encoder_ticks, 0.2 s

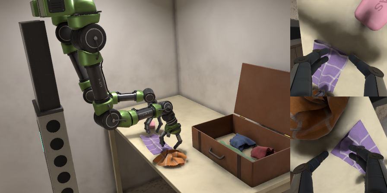R joints -11 0 88 -19 -70 -120, 473 -139 32, -13 24 -96, -71 66 26, 51, tips 0 -35 145, 12 33 147, -12 33 147. L joints -17 6 80 -8 -65 -153, 484 90 32, -29 -7 -95, 95 11 -30, 50, tips 0 34 146, 12 -33 147, -12 -33 147. Torso joints 731. Base. Camera -218 -1438 815, 38 87 -31, 90 -43 -9
1920,2046,3046,1835,1251,686,51,0,-35,145,12,33,147,-12,33,147,1855,2121,2962,1958,1305,302,50,0,34,146,12,-33,147,-12,-33,147,731,0,0,2048

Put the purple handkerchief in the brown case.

1927,2052,3041,1837,1253,678,51,0,-35,145,12,33,147,-12,33,147,1859,2131,2951,1959,1306,298,51,0,35,146,12,-33,147,-12,-34,147,731,0,0,2048
